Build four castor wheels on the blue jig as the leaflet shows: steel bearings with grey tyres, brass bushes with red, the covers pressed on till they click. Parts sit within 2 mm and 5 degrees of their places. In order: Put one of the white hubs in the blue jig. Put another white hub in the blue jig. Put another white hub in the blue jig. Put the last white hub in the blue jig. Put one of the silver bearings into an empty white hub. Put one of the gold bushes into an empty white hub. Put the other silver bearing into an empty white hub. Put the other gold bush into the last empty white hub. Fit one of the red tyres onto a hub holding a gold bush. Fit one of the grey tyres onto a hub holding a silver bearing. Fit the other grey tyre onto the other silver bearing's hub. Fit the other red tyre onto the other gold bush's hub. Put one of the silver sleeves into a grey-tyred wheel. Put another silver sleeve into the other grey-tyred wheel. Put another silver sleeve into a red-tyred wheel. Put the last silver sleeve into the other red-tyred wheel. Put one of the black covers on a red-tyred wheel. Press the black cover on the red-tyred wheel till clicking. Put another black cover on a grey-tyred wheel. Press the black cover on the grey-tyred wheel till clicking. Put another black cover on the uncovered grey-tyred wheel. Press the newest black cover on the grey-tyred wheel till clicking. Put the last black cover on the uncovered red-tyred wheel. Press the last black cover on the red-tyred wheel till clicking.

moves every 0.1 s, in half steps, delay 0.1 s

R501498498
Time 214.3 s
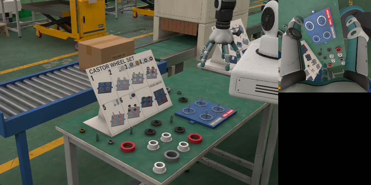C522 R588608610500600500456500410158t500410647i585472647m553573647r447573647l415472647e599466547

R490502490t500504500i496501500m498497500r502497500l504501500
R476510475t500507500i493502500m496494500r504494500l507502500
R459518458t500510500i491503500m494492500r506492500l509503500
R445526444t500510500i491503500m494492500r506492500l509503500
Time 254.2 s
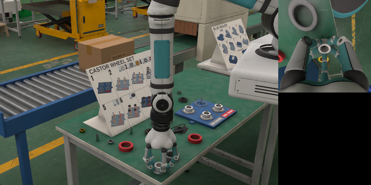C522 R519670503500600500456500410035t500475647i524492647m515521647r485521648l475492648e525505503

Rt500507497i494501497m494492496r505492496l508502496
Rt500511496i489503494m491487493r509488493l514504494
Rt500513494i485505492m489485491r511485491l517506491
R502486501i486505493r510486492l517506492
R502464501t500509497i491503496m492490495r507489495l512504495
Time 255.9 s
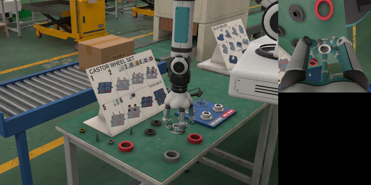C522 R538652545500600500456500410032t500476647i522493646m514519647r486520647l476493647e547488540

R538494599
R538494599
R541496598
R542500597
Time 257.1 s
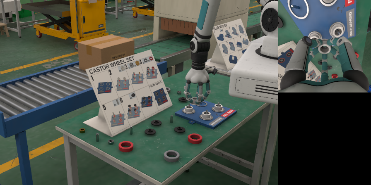C522 R566652609500600499456499410032t500476647i522493646m514519647r486520647l476493647e580495572

R540500587
R537502580
R530508564
R521512543
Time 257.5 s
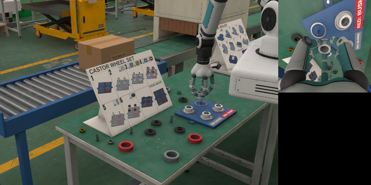C522 R575652629500600499456499410032t500476647i522493646m514519647r486520647l476493647e588503578

R512510523
hold
hold
hold
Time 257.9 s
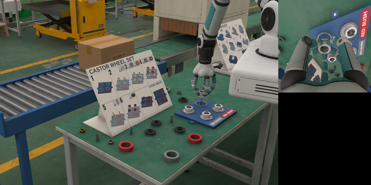C522 R578655636500600499456500410032t500476647i522493646m514519647r486520647l476493647e590507580

hold
hold
hold
R499496494
Ri487504494r508485492
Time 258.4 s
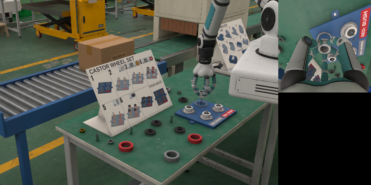C522 R578655636500600500456500410032t500476647i522493646m514519647r486520647l476493647e590507580

hold
hold
R501504498
R501510498
R501516498
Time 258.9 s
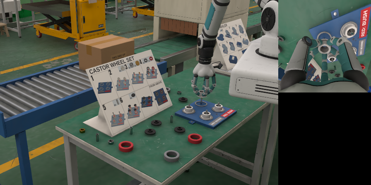C522 R578655635500600500456500410032t500476647i522493646m514519647r486520647l476492647e590507580

R501522498
R501526498
R503528497
R501526498
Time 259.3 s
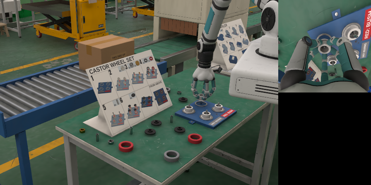C522 R578660635500600500456500410032t500476647i522493646m514519647r486520647l476492647e589512582

R501524496
R500516497
R500510497
hold
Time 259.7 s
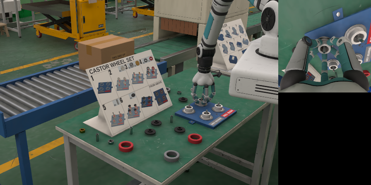C522 R578666635500600500456500410032t500476647i522493646m514519647r486520647l476492647e589517583

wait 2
Rt500506497i493502497m494493496r505492496l508503496
Rt500499500i499500500m500499500r500499500l501500500
Ri501500500m500501500r500501500l499500500
Rm500501500r500501500
Rt500499500i501500500m500501500r499501500l499500500
Rm501501500
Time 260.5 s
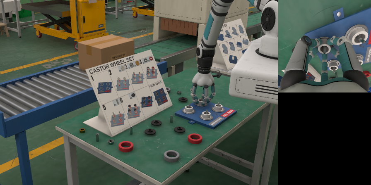C522 R578666635500600500456500410035t500474647i524492646m515521647r485521647l475492647e589517583

Rt500495499i505498499m503504499r497504499l496499499
Rt500493499i508497500m505506499r496505499l492497499
R501498498t500494500l494498500
Ri504499501l497499500
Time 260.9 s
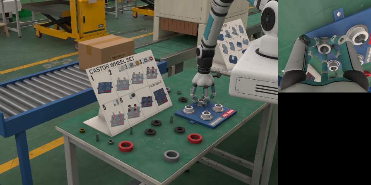C522 R578667635500600500456500410043t500470646i528491646m517524647r483524646l472491646e589517583

Rm501501500
hold
R501490496
R501474496
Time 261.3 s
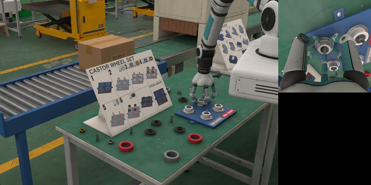C522 R578667635500600500456500410050t500467647i532490647m520527646r480527646l468490646e589517583

R501456498
R501442498
R501440498
R500448497
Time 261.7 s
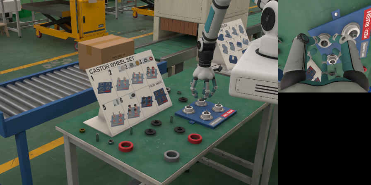C522 R578657635500600500456500410050t500467647i532490647m520527646r480527646l468490646e590510581

R500464497
hold
R501496498
hold
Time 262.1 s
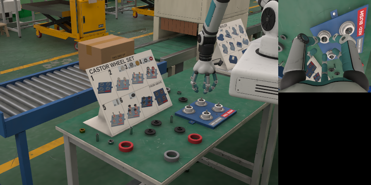C522 R578651635500600500456500410050t500467647i532490647m520527646r480527646l468490646e590504579

hold
B501497500
B505487500
B510473500
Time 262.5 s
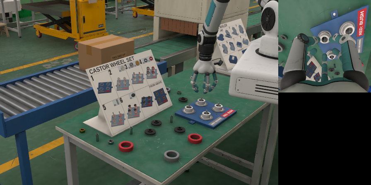C522 R578651636500600500456500410050t500467647i532490647m520527646r480527646l468490646e590504579

B514461500
B518452500
B520447499
B520446499
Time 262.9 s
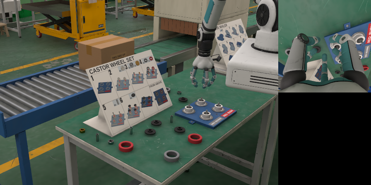C522 R580651656500600500456500410050t500467647i532490647m520527646r480527646l468490646e592504596

B518450500
B515457500
B512468500
B508481500
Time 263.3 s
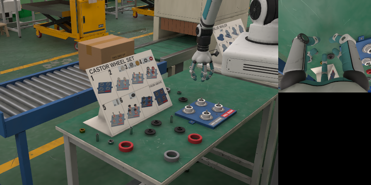C522 R583651679500600500456500410050t500467647i532490647m520527646r480527646l468490646e594504620

B503493500
hold
hold
hold
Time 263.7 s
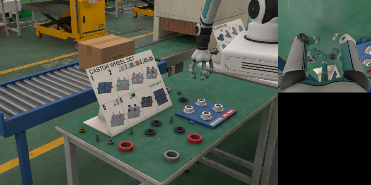C522 R583650681500600500456500410050t500467647i532490647m520527646r480527646l468490646e595503625

hold
hold
hold
hold
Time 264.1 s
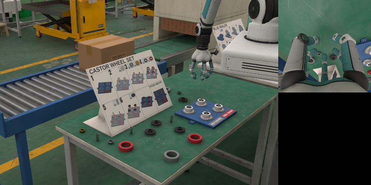C522 R583651682500600500456500410050t500467647i532490647m520527646r480527646l468490646e595504625

R479504491t500503500i497501500m499498500r501499500l502501500
R453510487t500505500i495502500m497496500r503497500l504501500
R432518482t500505500l504501500
R418524479t500505500i495502500m497496500r503496500l504501500
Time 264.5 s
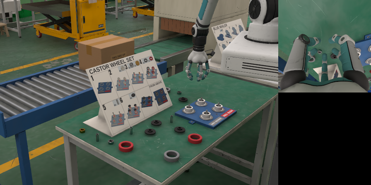C522 R576653680500600500456500410045t500470647i529491647m518525647r482525646l471491646e592505625

R417528478i496501500m497497500r502496500l504501500
R426526480t500503499i496501499m498497499r502497499l503501499
R447522485t500507497i491503496m495493496r505493496l509503496
R466518490t500501500i499500500m500499500r501499500l501501500
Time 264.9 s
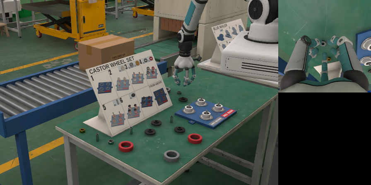C522 R558659676501600500456500410036t500475646i524492646m515521646r485521646l475492646e581511624

R485510493t500502499i497501499m498498499r502498499l503501499
Rt500497501i504499502m502503502r498502502l497499502
Rt500498501i503499501
hold
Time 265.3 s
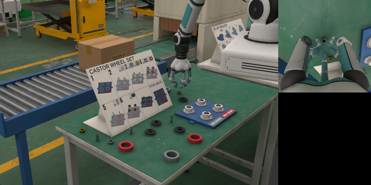C522 R555661676500600500456500410032t500476646i522493646m514519646r486519645l477493645e578514624

R500500500
R500512500
R502526501
R502534501
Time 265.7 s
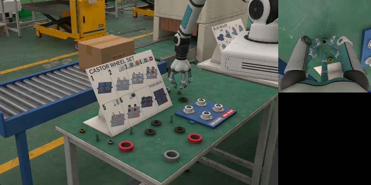C522 R555663676500600500456500410035t500475647i524492646m515521646r485520646l476492646e578515624

R502532501
R501526498
R501518498
R501510496
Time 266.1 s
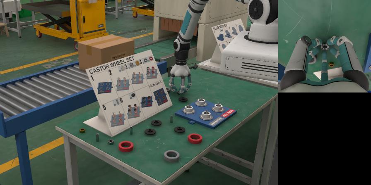C522 R555670676500600500456500410035t500475647i524492646m515521646r485520646l476492646e577521626

hold
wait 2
Rt500504500i497501500m498498500r502498500l503501500
Rt500505500i496501500m498496500r503497500l504501500
Rt500505500i495501500m498496500
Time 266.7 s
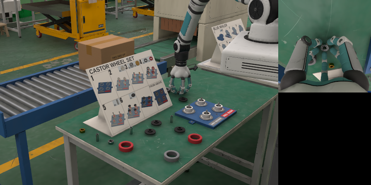C522 R555671676500600500456500410034t500476647i524492646m515521646r485520646l476492646e577523626

Rt500505500i495501500m497496500r503497500l504501500
Rt500505500i495502500m497496500r502496500l504501500
Rt500505500i495502500m497496500r502496500l504501500
Rt500501500i495502500m499500500r503496500l504502500
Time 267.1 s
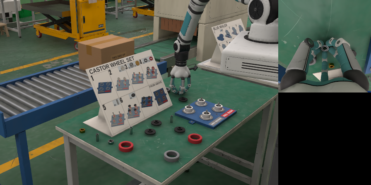C522 R555671676500600500456500410023t500482647i518494647m512516647r488516646l481494646e577523626

Rt500500499i500500499r500500499l505502500
R501498498t500504497i495502497m497496497r503496497l503501498
Rt500508496i491503495m494491495r505492495l507502495
R501486498t500506498i492502496m495492496r505494497l505502496
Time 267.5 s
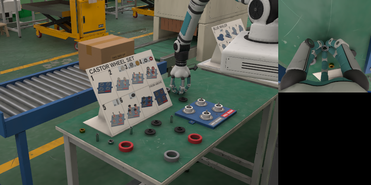C522 R555671676500600500456500410022t500483647i517494647m511516647r489516647l483494647e577523626

R501464498m496493497
R502440488
R503424468i493503497r504494497
R503430446t500506497r504493496l506502497
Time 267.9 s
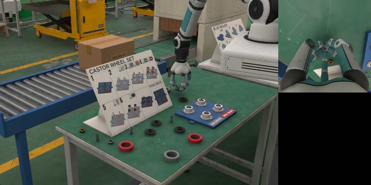C522 R555664675500600500456500410020t500483647i516494647m511515647r489516647l483495646e578516624

R508452421i492503496m495493496r505493496l507502497
R508474405t500507496i491503495m495492495r506492495l508502496
R507488400
R509496401i491504495m494491495r506491495
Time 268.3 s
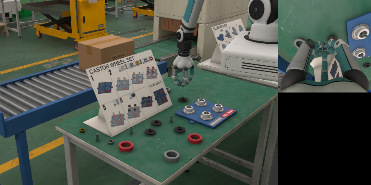C522 R557653660500600500456500410020t500484647i516495647m511515647r489515647l483494646e577500617

R510498400t500507497
R509500398
R509500398
R509502404
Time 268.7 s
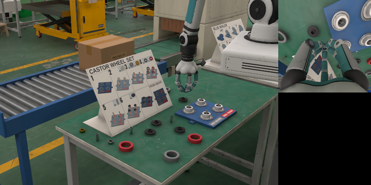C522 R558653637500600500456500410020t500484647i516495647m511515647r489515646l483494646e573493611

R509506414
R508508431
R507512451
R504510473
